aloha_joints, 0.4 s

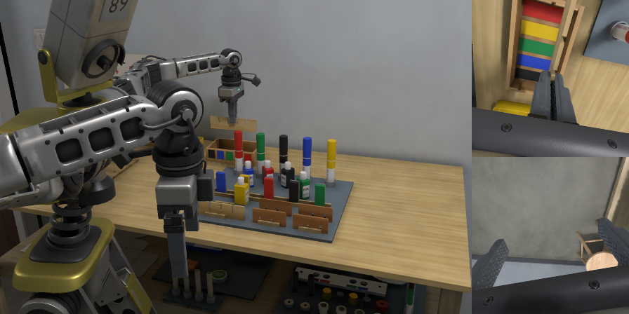R joints 9 110 12 120 118 -98 32, 301 -364 1127, 0 0 -100, 0 100 0, 110. L joints 109 93 -106 67 -92 93 -45, 301 665 976, 0 -1 -100, -31 -95 1, 3. Torso joints 423. Base. Camera 423 -987 1524, -7 92 -38, 100 6 -4
[1.903, 1.632, -1.843, 1.163, -1.601, 1.623, -0.786, 0.03, 0.164, 1.920, 0.217, 2.087, 2.067, -1.716, 0.562, 1.00, 0.423, 0.000, 0.000, 0.000]

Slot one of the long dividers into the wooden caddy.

[1.787, 1.594, -1.939, 1.080, -1.500, 1.433, -0.838, 0.00, 0.164, 1.920, 0.217, 2.087, 2.067, -1.716, 0.562, 1.00, 0.423, 0.000, 0.000, 0.000]
